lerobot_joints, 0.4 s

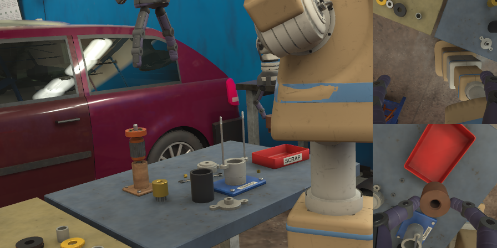R joints 135 76 -139 128 -79 5 -43, 260 -435 181, 0 1 -100, -100 -3 0, 39, tips 0 -28 146, 0 28 146. L joints 159 28 -123 115 -71 54 -102, 301 238 427, 0 0 -100, 0 -100 0, 126, tips 0 75 146, 0 -74 147. Torso joints 561. Base. Camera -155 1044 470, 44 -88 -19, -90 -43 -7
{"right_j1.pos": 135.2, "right_j2.pos": 75.6, "right_j3.pos": -139.5, "right_j4.pos": 128.2, "right_j5.pos": -79.0, "right_j6.pos": 4.8, "right_j7.pos": -43.3, "right_grip.pos": 31, "right_thumb_x.pos": 0.0, "right_thumb_y.pos": -27.8, "right_thumb_z.pos": 145.8, "right_index_x.pos": 0.0, "right_index_y.pos": 27.8, "right_index_z.pos": 146.4, "left_j1.pos": 158.8, "left_j2.pos": 28.4, "left_j3.pos": -122.5, "left_j4.pos": 114.9, "left_j5.pos": -71.2, "left_j6.pos": 54.5, "left_j7.pos": -101.8, "left_grip.pos": 100, "left_thumb_x.pos": 0.0, "left_thumb_y.pos": 74.6, "left_thumb_z.pos": 146.0, "left_index_x.pos": 0.0, "left_index_y.pos": -74.1, "left_index_z.pos": 146.5, "t1.pos": 560.9, "forward.pos": 0.0, "left.pos": 0.0, "turn_left.pos": 0.0}

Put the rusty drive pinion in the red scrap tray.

{"right_j1.pos": 121.7, "right_j2.pos": 86.0, "right_j3.pos": -134.8, "right_j4.pos": 117.6, "right_j5.pos": -76.9, "right_j6.pos": -4.6, "right_j7.pos": -61.5, "right_grip.pos": 19, "right_thumb_x.pos": 0.0, "right_thumb_y.pos": -12.2, "right_thumb_z.pos": 140.9, "right_index_x.pos": 0.0, "right_index_y.pos": 4.9, "right_index_z.pos": 138.5, "left_j1.pos": 159.0, "left_j2.pos": 28.2, "left_j3.pos": -122.7, "left_j4.pos": 114.5, "left_j5.pos": -71.4, "left_j6.pos": 54.7, "left_j7.pos": -102.3, "left_grip.pos": 100, "left_thumb_x.pos": 0.0, "left_thumb_y.pos": 74.6, "left_thumb_z.pos": 146.0, "left_index_x.pos": 0.0, "left_index_y.pos": -74.1, "left_index_z.pos": 146.5, "t1.pos": 559.2, "forward.pos": 0.0, "left.pos": -0.1, "turn_left.pos": 0.0}
